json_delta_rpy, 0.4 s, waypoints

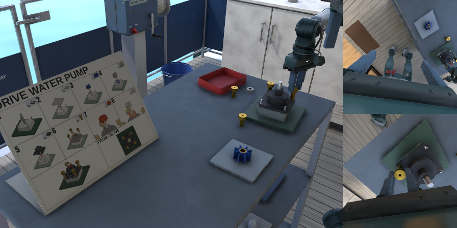R 334 -340 967, 0 0 -100, 90 43 0, 26. L 472 89 1268, 0 0 -100, 0 -100 0, 110. Base. Camera 860 672 1510, -8 -85 -53, -100 9 1

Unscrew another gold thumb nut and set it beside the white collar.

{"right": {"position": {"x": 0.2, "y": -1.7, "z": 2.6}, "rotation": {"roll": 0.1, "pitch": 0.5, "yaw": 53.5}, "grip": 0.14}, "left": {"position": {"x": 0.2, "y": -0.3, "z": -0.1}}, "base": {"forward": 0.1, "left": 0.1, "turn_left": 0.0}}
